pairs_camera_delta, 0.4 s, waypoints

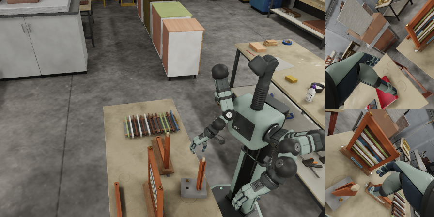R 199 236 1436, -2 79 61, -99 8 -12, 42, tips 13 12 105, 20 66 105, 6 67 105, -9 34 55. L 311 342 956, -1 79 61, 97 -13 19, 81, tips 13 10 103, 18 -89 104, 3 -89 105, -11 -90 102. Base. Camera 1422, 2 -79 -61

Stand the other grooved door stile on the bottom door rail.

R: position x=+34 y=+19 z=-1 rotation rx=+0.0 ry=-2.1 rz=-2.0 grip=+1 thumb thumb_x=+0 thumb_y=+0 thumb_z=-1 index index_x=+0 index_y=+0 index_z=+0 middle middle_x=+0 middle_y=+0 middle_z=+0 ring ring_x=+0 ring_y=+0 ring_z=+0 | L: position x=+1 y=-1 z=+0 | base forward=+0 left=+0 turn_left=+0.0
